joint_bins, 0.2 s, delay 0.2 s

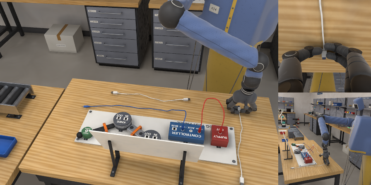R joints 98 -17 -110 100 -67 13 -90, 436 320 4, -14 -8 -99, 45 -89 1, 7, tips 0 -18 158, 15 7 159, -15 15 160. Torso joints 715. Base. Camera 1453 566 1028, -53 -51 -68, -66 75 -5

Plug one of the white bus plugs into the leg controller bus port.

130 129 130 131 127 127 131 0 128 129 128 128 127 128 128 127 127 128 128 128 128
